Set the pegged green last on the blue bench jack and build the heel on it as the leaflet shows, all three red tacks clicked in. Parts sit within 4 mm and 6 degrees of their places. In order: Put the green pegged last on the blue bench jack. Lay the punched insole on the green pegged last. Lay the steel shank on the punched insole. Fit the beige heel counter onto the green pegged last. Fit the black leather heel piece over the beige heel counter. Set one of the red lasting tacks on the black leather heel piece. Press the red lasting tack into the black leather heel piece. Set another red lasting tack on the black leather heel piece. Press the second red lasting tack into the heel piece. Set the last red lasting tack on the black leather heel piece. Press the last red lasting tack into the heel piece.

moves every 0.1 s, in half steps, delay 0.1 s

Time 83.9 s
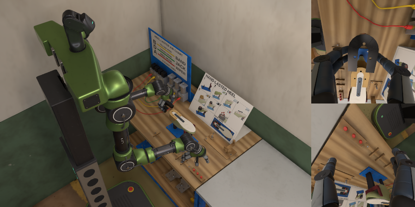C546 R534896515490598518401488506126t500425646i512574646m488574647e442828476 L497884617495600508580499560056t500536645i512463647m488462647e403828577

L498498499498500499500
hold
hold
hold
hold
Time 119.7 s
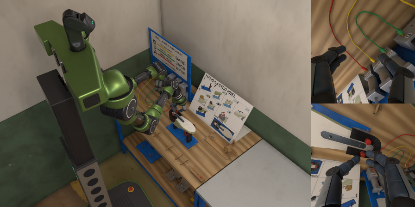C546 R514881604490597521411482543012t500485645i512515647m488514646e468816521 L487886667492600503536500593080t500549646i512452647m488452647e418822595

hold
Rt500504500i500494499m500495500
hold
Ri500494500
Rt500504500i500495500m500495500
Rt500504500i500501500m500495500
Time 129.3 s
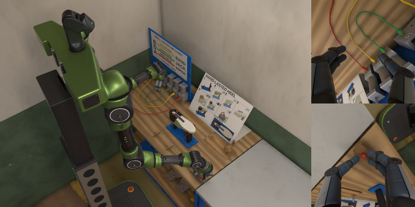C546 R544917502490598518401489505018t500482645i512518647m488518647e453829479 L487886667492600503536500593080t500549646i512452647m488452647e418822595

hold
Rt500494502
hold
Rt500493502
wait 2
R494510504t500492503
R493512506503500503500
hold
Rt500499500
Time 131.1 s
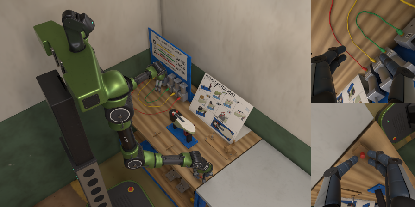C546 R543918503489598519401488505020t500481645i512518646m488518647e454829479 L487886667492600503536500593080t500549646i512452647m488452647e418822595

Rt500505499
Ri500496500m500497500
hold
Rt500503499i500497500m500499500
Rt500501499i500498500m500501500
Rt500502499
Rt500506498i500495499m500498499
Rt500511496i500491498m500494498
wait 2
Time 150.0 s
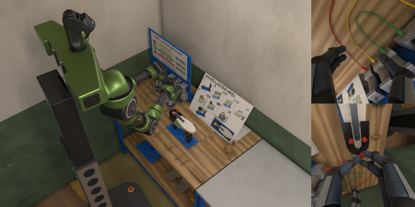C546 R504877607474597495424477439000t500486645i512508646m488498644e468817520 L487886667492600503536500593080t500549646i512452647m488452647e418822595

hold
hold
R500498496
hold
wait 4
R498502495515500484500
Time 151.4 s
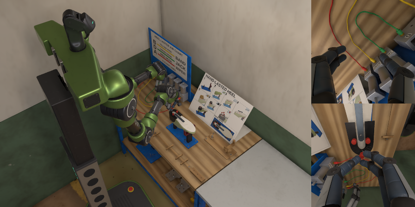C546 R504878606494599515422505437000t500486645i512508646m488498645e461823509 L487886667492600503536500593080t500549646i512452647m488452647e418822595

R499518497510500491500t500506498
R500522500t500502499i500493497m500501500
R499518497
hold
R497502497t500503499
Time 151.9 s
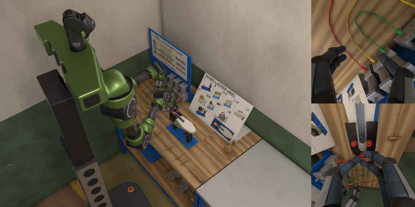C546 R504882606500598522423514438000t500486645i512508646m488498644e458825503 L487886668492600503536500593080t500549646i512452647m488452647e418822595

hold
hold
hold
hold
hold
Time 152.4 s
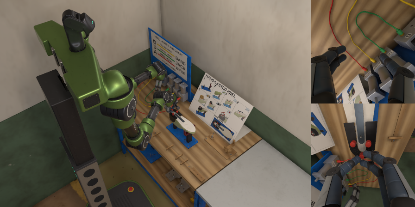C546 R504882606500598522423514438000t500486645i512508646m488498644e458825503 L487886667492600503536500593080t500549646i512452647m488452647e418822595

Rt500502500i500497499
Rt500501500i500499500
Rt500498500i500502500m500502500
Rt500497500i500503500m500503500
Rm500504500
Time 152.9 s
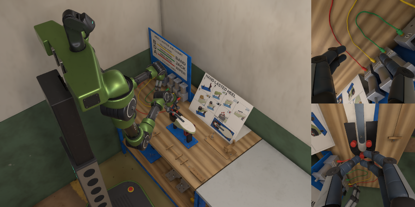C546 R504882606500598522423514438002t500485645i512510646m488499644e458825503 L487886667492600503536500593080t500549646i512452647m488452647e418822595

Rt500498500i500502500
Ri500503500m500505501
Rt500501500m500511502
R501498498496500505500t500502500m500511502
R504498501489500513500
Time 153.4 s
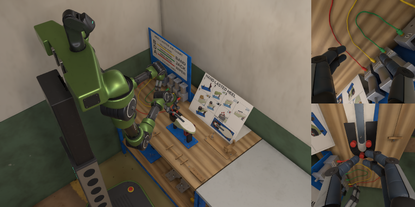C546 R504882606500598522423514438010t500483645i512513646m488507645e458825503 L487886667492600503536500593080t500549646i512452647m488452647e418822595

R505496504481500521500i500501500
R506496507475500527500m500502500
R506494507474498528500
R509494506471498529500m500501500
R506494502477498525500
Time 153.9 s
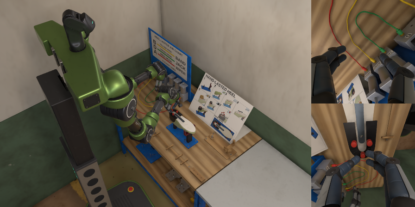C546 R504882607486599508422495437012t500484645i512514646m488514646e463822511 L487886667492600503536500593080t500549646i512452647m488452647e418822595

hold
R501496498493500508500
hold
hold
hold
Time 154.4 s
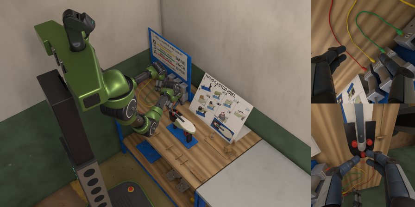C546 R505882607477597500424482438012t500484645i512514646m488514646e467818518 L487886667492600503536500593080t500549646i512452647m488452647e418822595

hold
R498498499
R496496499
hold
hold
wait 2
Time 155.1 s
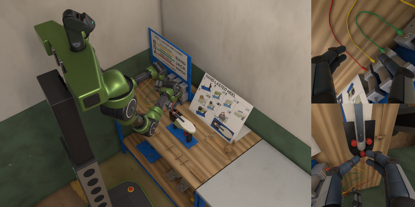C546 R505881608477597500424482438012t500484645i512514646m488514646e467818519 L487886667492600503536500593080t500549646i512452647m488452647e418822595

Rt500504500i500495500m500496500
hold
Rm500496500
Rt500504500i500495500m500495500
Rt500504500i500499500
Rt500504500m500495500
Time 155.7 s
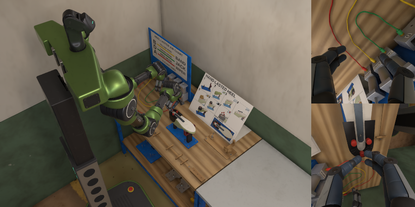C546 R505881608477597500424482438004t500488645i512510647m488510646e467818519 L487886667492600503536500593080t500549646i512452647m488452647e418822595

Rt500501500i500498499m500499500
Rt500504498i500493498m500497499
R499502497
R499504497t500505498i500492498m500497499
R499508497i500494498m500498499
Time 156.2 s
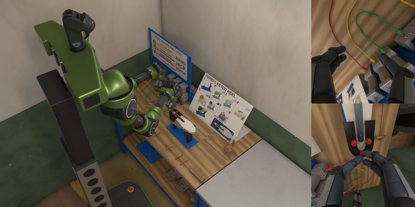C546 R505881608477597500424482438000t500491645i512509647m488505646e467818519 L487886667492600503536500593080t500549646i512452647m488452647e418822595

R499510497
R499514497
R500516496
R500518496
hold
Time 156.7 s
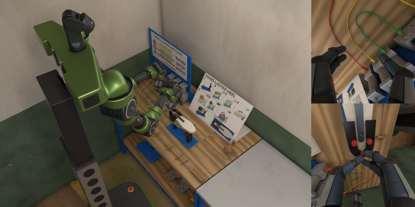C546 R505882608478597500424482438000t500493644i512510647m488504645e467817519 L487886667492600503536500593080t500549646i512452647m488452647e418822595

hold
hold
R498504493503500499500t500501500i500493498
R498496493505500498500i500497500
R498494493507500498500t500499500i500501500m500501500
Rt500498500i500503500m500502500
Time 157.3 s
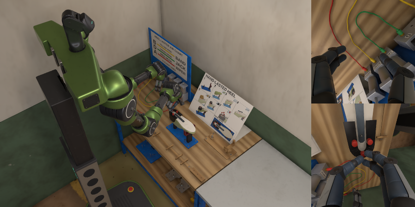C546 R505882608478598501424483438000t500493644i512511647m488504645e467818518 L487886667492600503536500593080t500549646i512452647m488452647e418822595

R498502495t500496500i500504500m500504500
R498506495t500495500i500505500m500505500
R498506495i500503500
R497506497t500497500
R499504497t500498500
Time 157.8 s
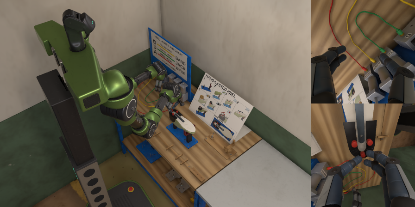C546 R505882607478598503424485437007t500488644i512516647m488508645e466819517 L487886667492600503536500593080t500549646i512452647m488452647e418822595

Rt500499500
Rt500501500
hold
hold
Rt500502501i500493499m500498501
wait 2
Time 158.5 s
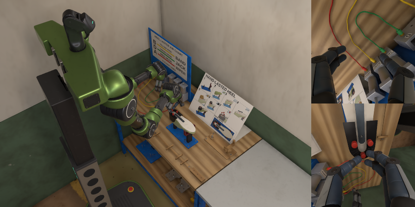C546 R505883608478598503424485437005t500489644i512514647m488509646e466819517 L487886667492600503536500593080t500549646i512452647m488452647e418822595

Rt500498501i500499500m500496501
Rt500501500i500497499m500499500
Rt500506498i500494498m500496498
Rt500510495i500490496m500494496
Rt500511495i500489495m500493496
Ri500488495
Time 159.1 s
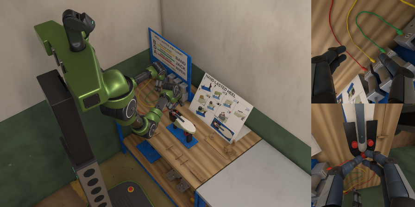C546 R505883607478598503424485437000t500491644i512512647m488503644e466819517 L487886667492600503536500593080t500549646i512452647m488452647e418822595

R499496497
R499494497
hold
R499492497
hold
R499492497
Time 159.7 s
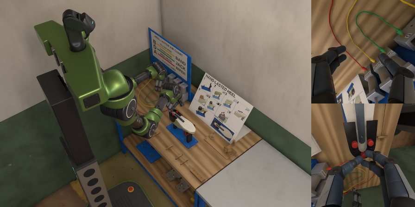C546 R505883607478598503424485437000t500491644i512512647m488501643e466819517 L487886667492600503536500593080t500549646i512452647m488452647e418822595

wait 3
R501498498t500507497i500491496
Rt500502499i500497499m500499500
R499486497t500499500i500501500m500501500
R499470497t500498500i500502500m500502500
R497444490t500497500i500503500m500504500
